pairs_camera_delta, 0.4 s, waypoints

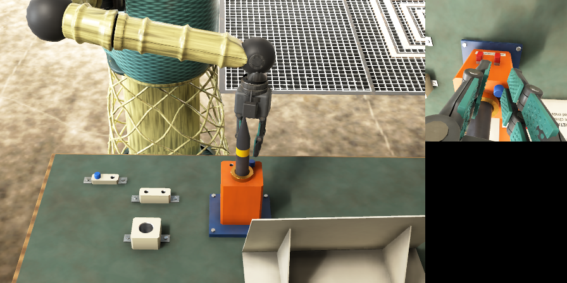R 91 8 1623, -4 89 45, 97 14 -18, 26. Base. Camera 1201, 0 -78 -62

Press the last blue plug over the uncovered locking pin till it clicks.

position x=-113 y=-11 z=+29 rotation rx=-0.3 ry=-6.5 rz=-4.8 | base forward=+0 left=+0 turn_left=+0.0
